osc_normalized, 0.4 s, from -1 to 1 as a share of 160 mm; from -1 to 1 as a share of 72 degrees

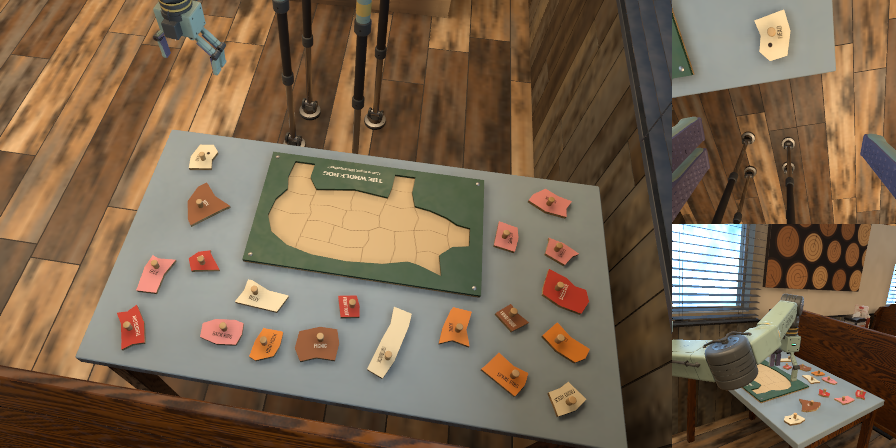R 642 -109 232, 0 0 -100, 0 -100 0, 120. Base. Camera 1416 492 1069, -49 -16 -86, -32 95 0

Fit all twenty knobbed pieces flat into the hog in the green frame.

[0.000, 0.000, 0.000, 0.000, 0.000, 0.000, -1.00, 0.656, -0.234, 0.046]
